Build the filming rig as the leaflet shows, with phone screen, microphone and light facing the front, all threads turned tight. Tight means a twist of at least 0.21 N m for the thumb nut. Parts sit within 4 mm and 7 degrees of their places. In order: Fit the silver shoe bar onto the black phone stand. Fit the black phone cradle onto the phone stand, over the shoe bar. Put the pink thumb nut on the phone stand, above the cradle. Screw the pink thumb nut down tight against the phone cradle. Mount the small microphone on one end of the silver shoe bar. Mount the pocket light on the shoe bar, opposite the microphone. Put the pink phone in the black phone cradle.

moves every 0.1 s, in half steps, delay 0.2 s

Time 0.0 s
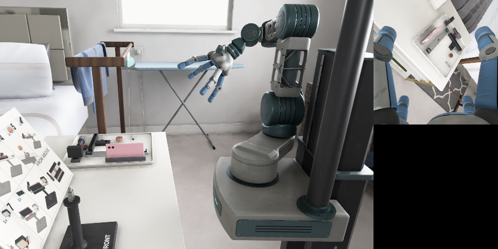C521 R511554510427567491478489597161t500407658i593500658m500593658r407500658e579499460

hold
R500494500
R500482500e500482500
R500464500e500464500
R500452500e500454500
R500446500e500456500
R500452500e500456500
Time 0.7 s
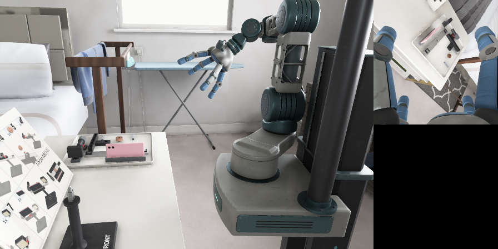C521 R511548510427567491478489597161t500407658i593500658m500593658r407500658e579493460

R500454500e500456500
R499456498e500456500
R500466500e500456500
R500482500e500468500
hold
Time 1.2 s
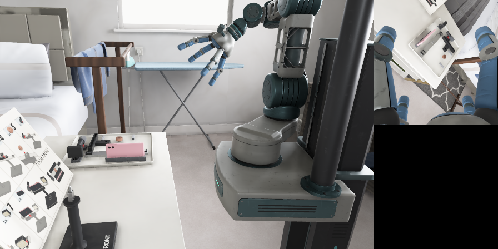C521 R511537510427567491478489597161t500407658i593500658m500593658r407500658e579484460

hold
hold
hold
hold
B495500507
B484500521
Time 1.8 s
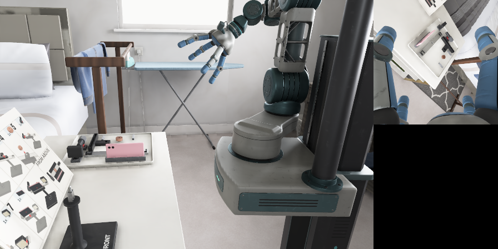C521 R511536510427567491478489597161t500407658i593500658m500593658r407500658e579480460

R502500499 B470499538
B459498553
R502498499 B452497562
B448497566
B447497566
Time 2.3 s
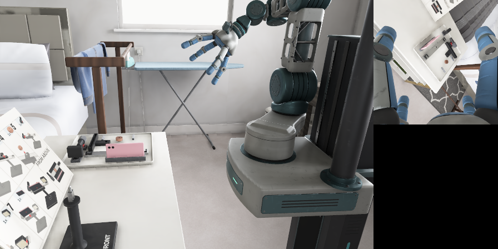C521 R516536503428567482466489593161t500407658i593500658m500593658r407500658e591480462

R500500500 B451497562
B458498554
B468498539
B480499524
R498500501 B493499507
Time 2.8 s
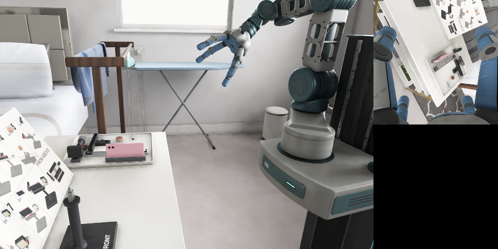C521 R526535493434567467447489584161t500407658i593500658m500593658r407500658e607480468

B500500493
B501500485
B500500478
R504500502 B500500469
B500500461
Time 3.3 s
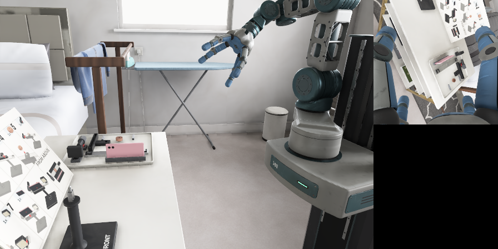C521 R529536493435567465445489582161t500407658i593500658m500593658r407500658e610480470

B500500454
B500500448
B500500441
B500500435
B500500430
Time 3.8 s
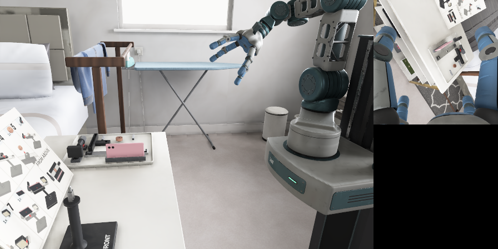C521 R540536507430567477460489591161t500407658i593500658m500593658r407500658e616480470

B500500426
B500500423
B500500420
B500500418
B500500417
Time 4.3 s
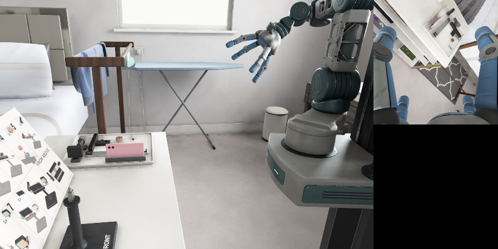C521 R561536523426567497486489598161t500407658i593500658m500593658r407500658e624480467

B500500418
B500500419
B500500421
B500500423
B500500427
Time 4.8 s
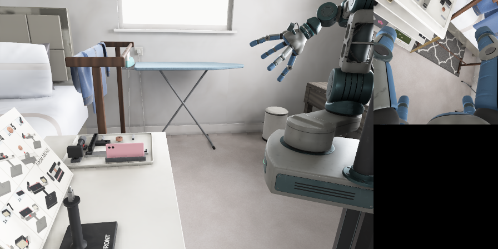C521 R586536533428567518514489598161t500407658i593500658m500593658r407500658e630480462

B500500431
B500499437
B500499443
B500499450
B500499457
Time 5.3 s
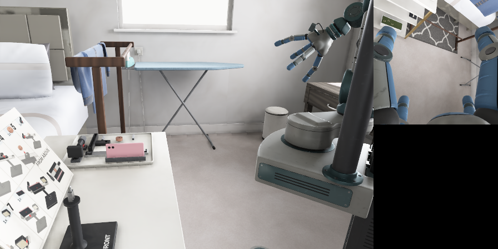C521 R614536536436567538542489590161t500407658i593500658m500593658r407500658e636480455

B500499465
B500499472
B500499480
B499499489
R498500501 B500499499
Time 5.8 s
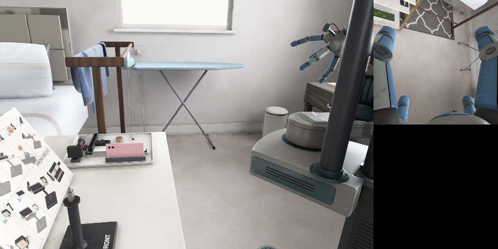C521 R627536535442567546554489583161t500407658i593500658m500593658r407500658e638480451

B503499508
B507500519
B511500531
R498500501 B515500542
B519500551
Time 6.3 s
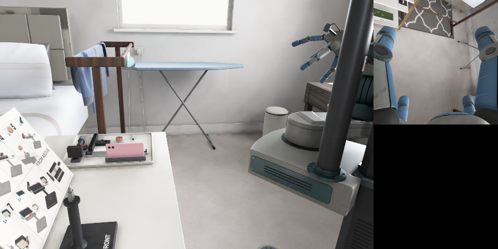C521 R624536536442567545553489584161t500407658i593500658m500593658r407500658e635480454

R496500500 B522501560
B525501569
B527502575
B529502580
B530503584
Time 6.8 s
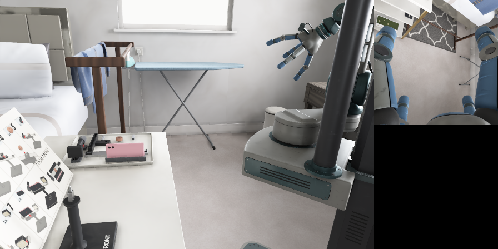C521 R596536545434567533535489593161t500407658i593500658m500593658r407500658e622480467

B531503586
B532503585
B531503582
B530503580
B529503576
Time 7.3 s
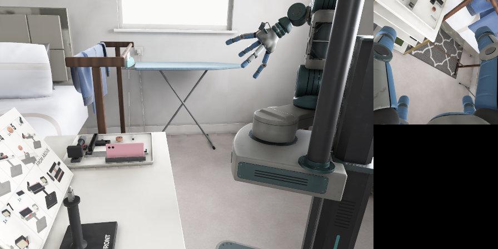C521 R552536546427567512506489599161t500407658i593500658m500593658r407500658e601480480

B527503569
B525502562
B522502553
B518502545
B514502536
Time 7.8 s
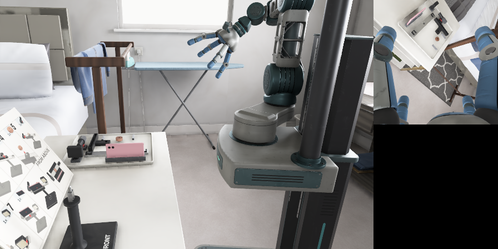C521 R515536537427567492479489597161t500407658i593500658m500593658r407500658e580480486

R503498501 B510501525
B506501514
R504500502
hold
hold
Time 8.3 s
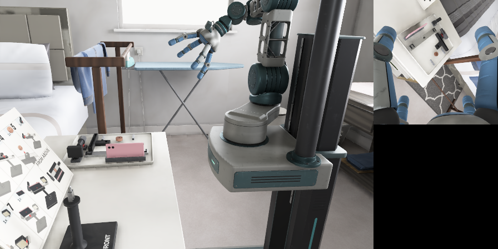C521 R501535531428567485469489595161t500407658i593500658m500593658r407500658e573480487

hold
Rt500501500i499500500m500499500r501500500 B500500500
R493508500502494499500t500512500i488500500m500488500r512500500
R483516499506488499500
R463530502512476497500t500511500i489500500m500489500r511500500
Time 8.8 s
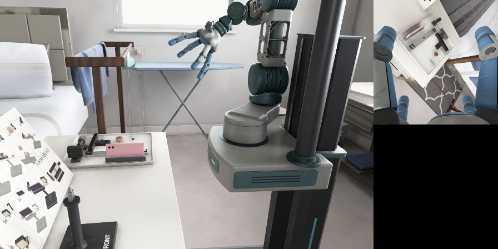C521 R501536531428567485469489595161t500407658i593500658m500593658r407500658e573480487

R448542507517466494500t500506500i494500500m500494500r506500500
R433552509521454492500t500508501i488500502m500488502r512500502
R425556509525448491500t500503499i497500499m500497499r503500499
R427556503528444492500t500502499i498500499m500498499r502500499
R430556497530444491500t500508500i489500500m500489500r511500500
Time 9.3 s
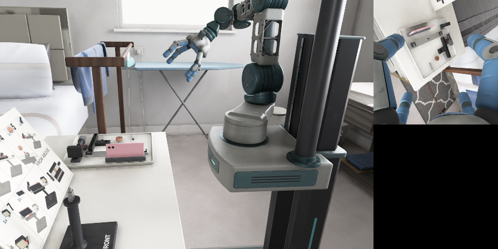C521 R489546532437573474442479579133t500424658i576500659m500576659r424500659e563480501

R432556493530444491500t500522501i468500500m500468500r532500500
R432556488528444492500t500499500i502500500m500502500r498500500
R428556486528444492500
R421558486528444492500i518500498m500518498r482500498
R415560485528446492500
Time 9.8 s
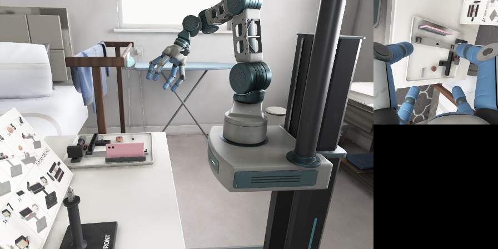C521 R473559530457584466413470538100t500438659i557500659m500557659r443500659e548482511

R414564483528448492500t500498500i503500499m500503499r497500499
R416566479528448492500e409528505
R420568474528450492500
R427574473527450495500
R436580469529448494500
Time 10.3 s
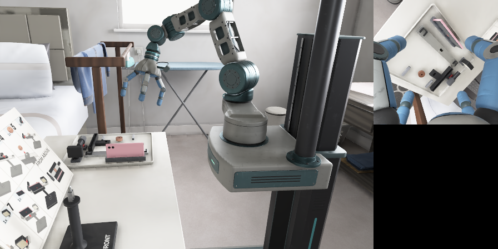C521 R451578526481594472405475479132t500424658i575500657m500575657r425500657e519489516

R449588468529446494500
R462592469529446494500
R477590474526450493500
R488582481525458494500
R497568488517472497500
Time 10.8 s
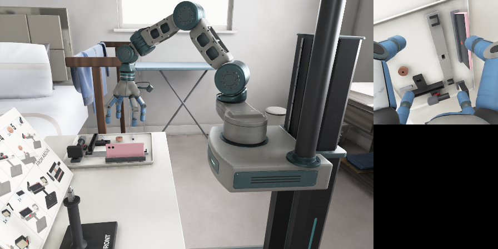C521 R438600518497599490426491433132t500424658i575500657m500575657r425500657e497498509

R501554494509486499500
R502536499
R502522499e498514501
R502510499501500502500
hold
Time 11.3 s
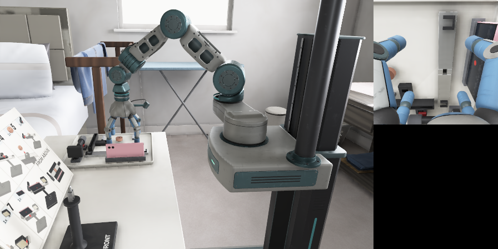C521 R437615516500600500440500420132t500424658i575500657m500575657r425500657e491503506

R498500501
hold
hold
R500508500
R500520500
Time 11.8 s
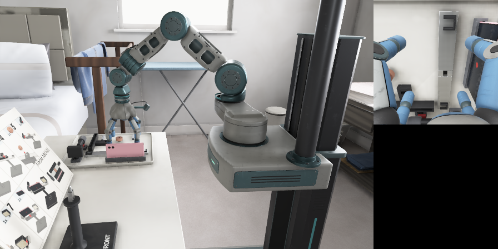C521 R437616516500600500440500420132t500424658i575500657m500575657r425500657e491504506

R502534499
R503542501
R501538502502500499500
R501530502
R499520503500498500500
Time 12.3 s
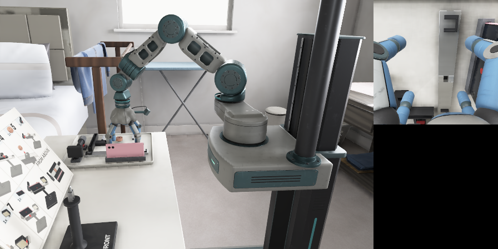C521 R437622516500600500440500420132t500424658i575500657m500575657r425500657e489507507

R500514507500496500500
R497508514500494500500
R496504517500494500500
R495500519500494500500
R495498519500492500500
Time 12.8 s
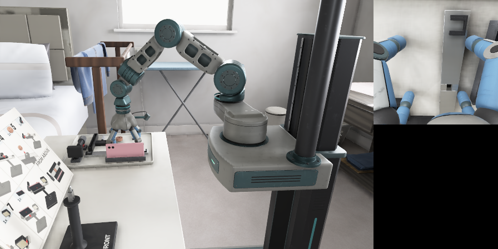C521 R437627518500600500442500419132t500424658i576500657m500575657r425500657e486510508

R496492512
R497486507500496500500
R499484503
R500486500
R502492499
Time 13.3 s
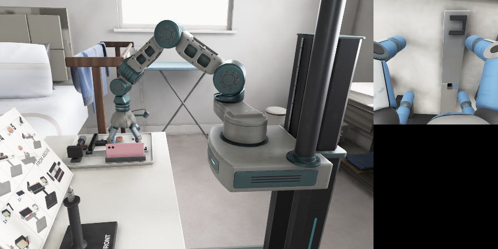C521 R436626521500600500446500416133t500424658i576500657m500576657r425500657e486510510

hold
hold
hold
Rt500511500i488500500m500488500r512500500
R499500498
R497498495t500511500i488500500m500488500r512500500
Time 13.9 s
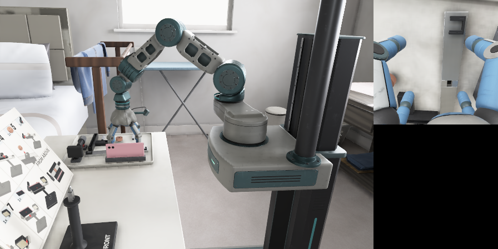C521 R436624521500600500446500416132t500424658i576500657m500576657r425500657e487509509

R494498494t500511500i488500500m500488500r512500500
R494498494t500512500i488500500m500488500r512500500
R494500494t500512500i488500500m500488500r512500500
R495498492t500512500i488500500m500488500r512500500
R495498492t500512500i488500500m500488500r512500500
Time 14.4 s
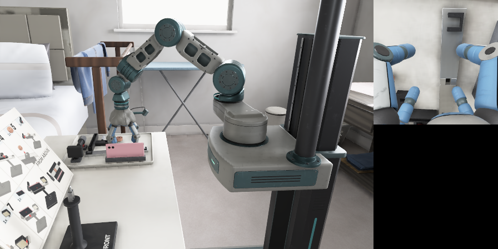C521 R435624520500600500446500416091t500446658i555500657m500555657r445500658e486509509

R495498492t500504499i494500499m500494499r506500499
R493498493t500514497i479500495m500479495r521500495
R492498491t500504499i495500499m500495499r505500499
R492498491t500514497i481500495m500481495r519500495
R492498491t500496501i506500502m500506502r494500502
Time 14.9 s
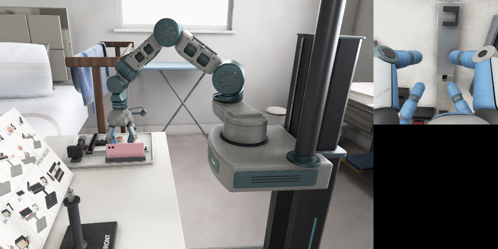C521 R433623518500600500446500416055t500462656i536500655m500536655r464500655e485509507

R492498491
R492498491t500493502
R492498491
R494498490
R495498492
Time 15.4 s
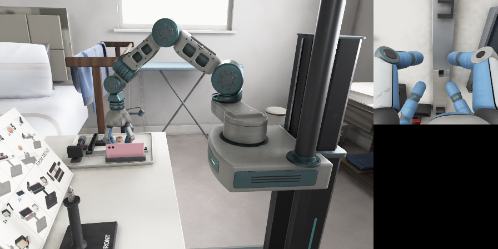C521 R431623515500600500446500416064t500458657i541500657m500541657r459500657e484509506

R495498492
R493498493
R495500492
R496500493
R496500493
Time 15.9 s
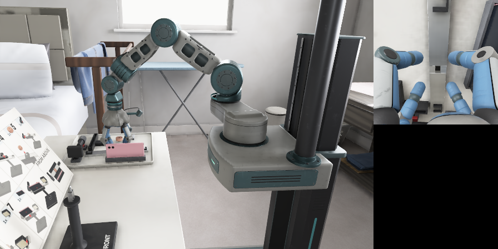C521 R430622513500600500446500416065t500458657i542500657m500542657r459500657e483509505

R495498496
hold
hold
hold
R500504500501502502500
R500510500
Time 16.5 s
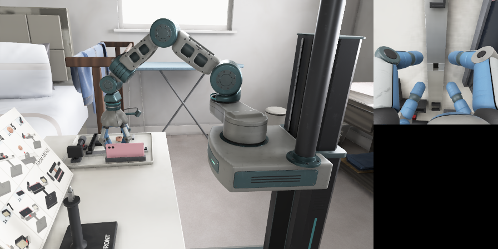C521 R429622512500600500446500416065t500458657i542500657m500542657r459500657e482509504

R502516499
R500520500
R500518500
R500512500
hold
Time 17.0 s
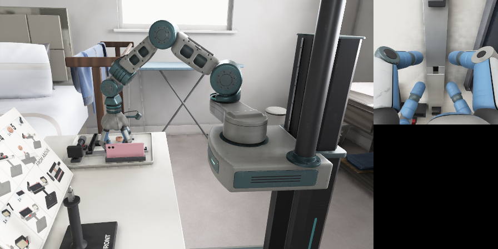C521 R429626512500600501446500416065t500458657i542500657m500542657r459500657e481511504

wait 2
Rt500511500i489500500m500489500r511500500
hold
Rt500504500i496500500m500496500r504500500
Rt500507497i488500496m500489496r511500496
Ri488500495m500488495r511500495
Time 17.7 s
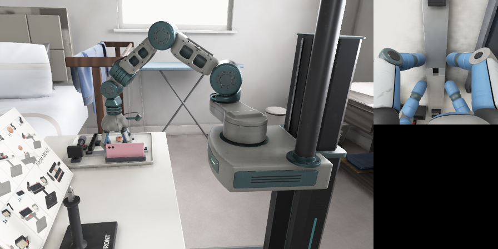C521 R429627512500600501446500416051t500466657i535500657m500535657r465500657e481511504

Rt500505499i493500498m500493498r507500498
Rt500502500i496500499
Rt500502500i496500499m500496499r504500499
Ri495500499m500495499r506500499
R500500500t500503499i494500498m500494498r507500498e506508501
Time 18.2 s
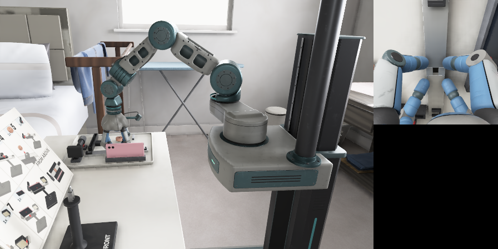C521 R429626512500600501446500416040t500470656i529500655m500529655r471500656e481511504

R500496500t500504499i493500498m500492498r508500498e506506501
R500494500t500505498i491500497m500491497r509500496
R500488500t500506498i490500496m500490496r511500496
R500484500i489500496m500489496r512500495
R500482500t500507497i488500495m500488495r513500495
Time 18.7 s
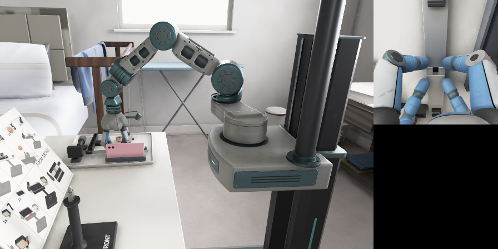C521 R429625512500600501446500416039t500471656i529500656m500529656r471500656e482511504

R500480500t500508497i487500494m500486494r514500494
R500480500t500509497i485500494m500485494r515500494
R500482500t500510496i484500493m500484493r517500493
R500486500i483500493m500483493r518500492
R500490500t500511495i482500492m500482492r519500491
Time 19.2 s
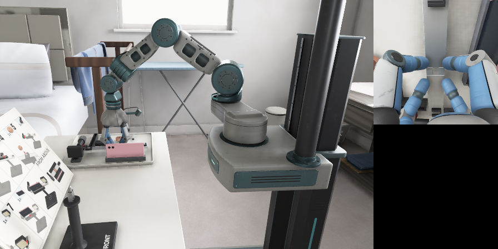C521 R429621512500600501446500416039t500471656i529500656m500529656r471500656e483509504

Rt500512495i481500491m500481491r520500491
Ri480500490m500479490r521500490
Rt500513494i479500490m500478490r522500489
Rt500514494i477500489m500477489r523500489
Rt500515493i476500488m500476488r525500488
R500498500r525500487
R500488500
R501476497
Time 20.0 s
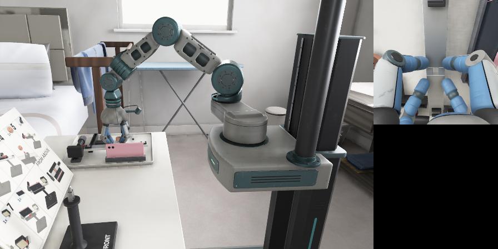C521 R429619512500600501446500416039t500471656i529500656m500529656r471500656e484508504

R500458493
R500440486
R504422469499502498500
R507412451499508498500
R506414430500522500500
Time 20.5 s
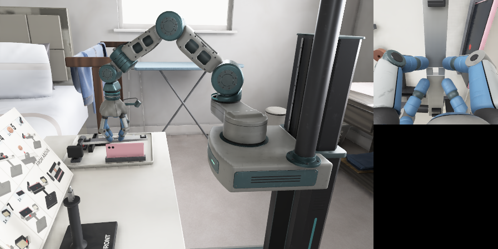C521 R430607509500600500445500416039t500471656i529500656m500529656r471500656e489501502

R508424418500536500500
R509436408500544500500
R509446400499544498500e522482463
R509454393499544498500e516486462
R509460393497546499500
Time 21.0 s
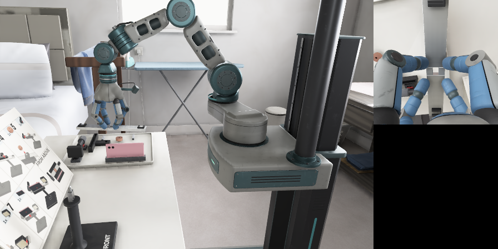C521 R431590491499600501425500434039t500471656i529500656m500529656r471500656e496492494

R507468390498546501500
R510472390499544498500
R510474388499544498500
R509476389500546500500
R509482389500546500500
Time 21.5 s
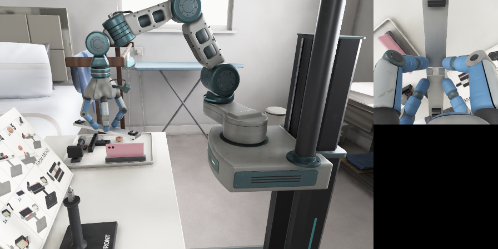C521 R434581463500600501405500469039t500471656i529500656m500529656r471500656e498489484

R508484387498546501500
R506484388497544499500
R505486386497544499500e478514450
R506488388500546500500
R506490388500546500500
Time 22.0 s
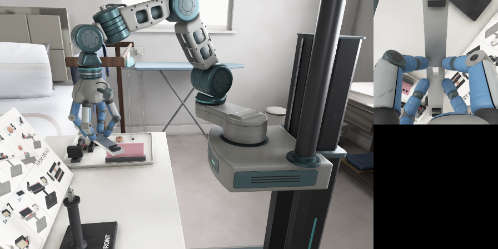C521 R436576433500600500400500509039t500471656i529500656m500529656r471500656e495488472

R505490386500546500500
R503492387500544500500
R502492390498542501500
R503496395498538501500
R500498406498524501500
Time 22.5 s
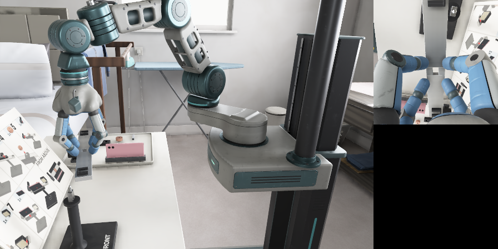C521 R438573401500600501414500551039t500471656i529500656m500529656r471500656e487493451

R500502420
R499506437e483526454
R499510453
R498512473
R500512488
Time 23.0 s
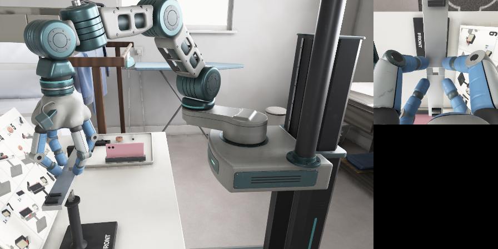C521 R438574382500600501420500560039t500471656i529500656m500529656r471500656e483498439

hold
R500502500
hold
hold
hold
